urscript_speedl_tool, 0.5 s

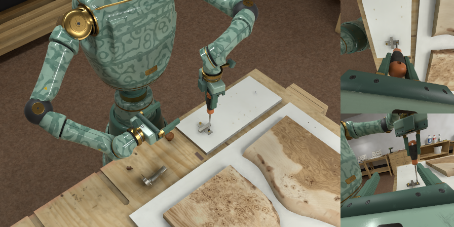R -30 1212 1113, 76 -10 64, 65 -1 -76, 96. L 126 1193 1150, 2 100 0, 39 -1 -92, 31. Base. Camera 2274, -1 74 68, 100 1 0

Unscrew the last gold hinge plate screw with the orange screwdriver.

speedl(in_tool([0.000, 0.000, 0.000, 0.00, 0.00, 0.00]), a=5) # right
rq_move(33) # right
speedl(in_tool([0.000, -0.002, -0.001, 0.01, 0.00, -1.40]), a=5) # left
rq_move(204) # left
set_base([0.000, 0.000, 0.000])
